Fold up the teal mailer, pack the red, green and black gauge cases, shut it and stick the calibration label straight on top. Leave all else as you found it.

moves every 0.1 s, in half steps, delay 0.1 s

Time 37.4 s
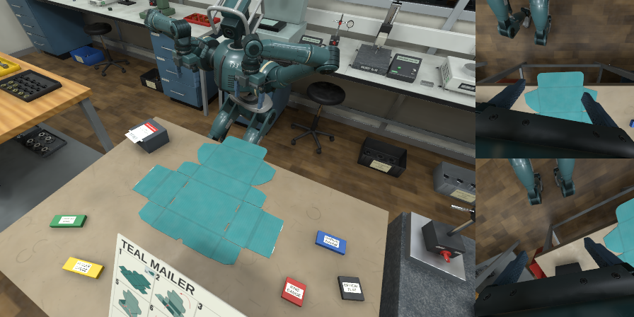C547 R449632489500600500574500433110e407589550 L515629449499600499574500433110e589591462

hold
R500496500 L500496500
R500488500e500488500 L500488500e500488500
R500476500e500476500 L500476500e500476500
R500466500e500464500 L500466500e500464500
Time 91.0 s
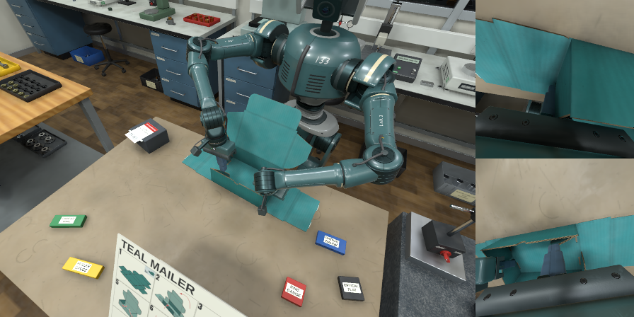C547 R494657383514598490418517554000e469585458 L542674372529583548416498554003e597606346

R426482579496500493500
R420490581496500493500
R419496583496500493500
R422502583497500494500e480506592
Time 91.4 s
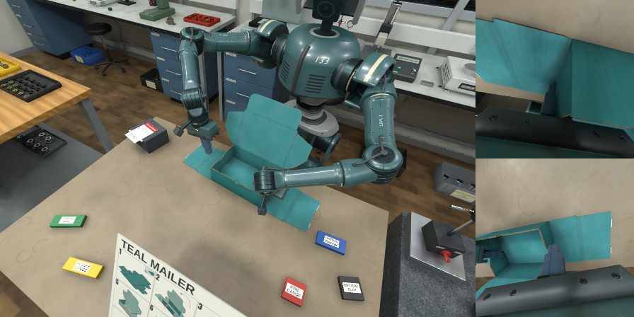C547 R478653399519597487419523554000e460584478 L542674372529583547416498554003e597606346

R425516583499500496500e487510582
R426530581e492516574
R432542579e496520567 L500500500
R440542573e499520555
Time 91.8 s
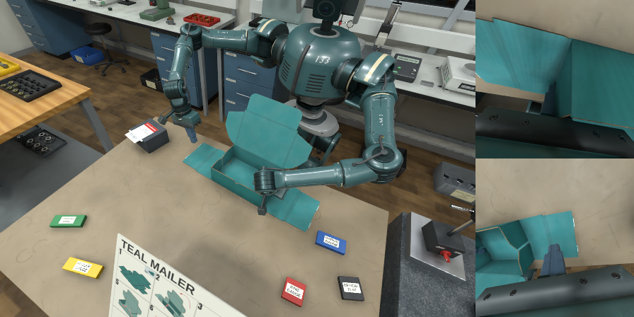C547 R461657417522596485419526553000e457586497 L542674372529583547416498554003e597606346

R462528547e500510531
R483514520
R496502501
hold
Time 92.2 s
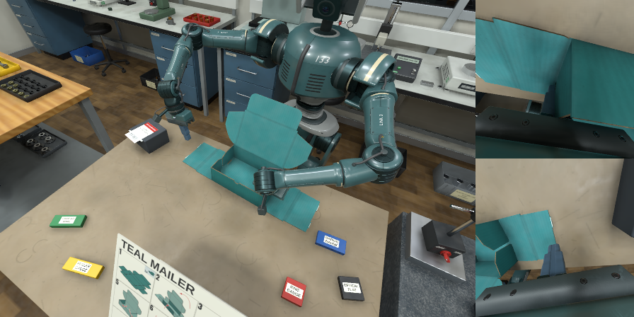C547 R454662426522597485419526553000e457589505 L542674372529583547416498554003e597606346

hold
R489528509 L500500500504500504500
R482556516 L501500499506500508500
R486568511 L501500499506500508500
R499560501 L501500501506500506500
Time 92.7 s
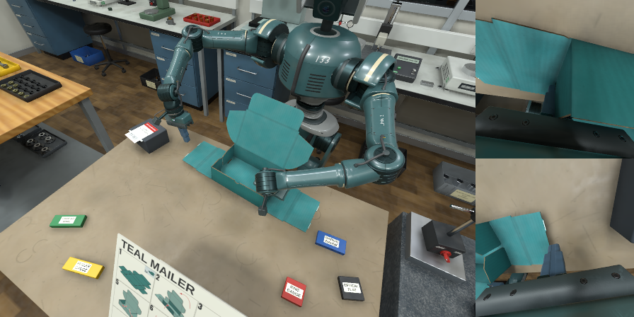C547 R452668427522597486419526553000e457591505 L542674372527583549416495554003e598606346

R514542491 L501500501504500504500
R525520483
R531500480
R531484480
